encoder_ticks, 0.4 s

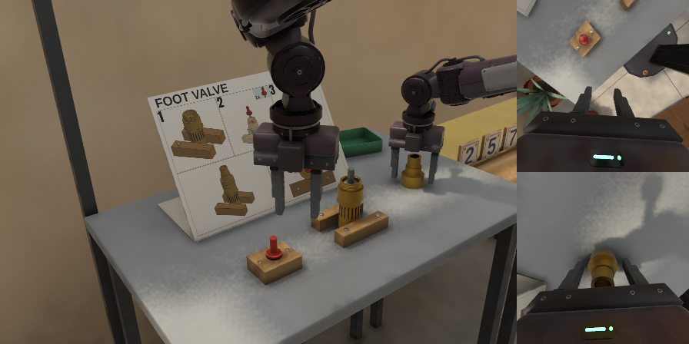R joints -15 -2 17 89 -9 -74 -102, 341 -310 24, 0 0 -100, -100 -6 0, 72. L joints 63 49 -91 107 -74 -23 70, 382 191 189, 0 0 -100, -96 -27 0, 40. Torso joints 945. Base. Camera 92 746 552, 48 -76 -44, -86 -52 -5
1880,2026,2237,3056,1946,1210,892,72,2759,2605,1012,3265,1212,1781,2847,40,945,0,0,2048

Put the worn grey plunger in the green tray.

1856,1999,2252,3189,1921,1107,900,72,2759,2606,1012,3265,1212,1781,2847,40,945,0,0,2048
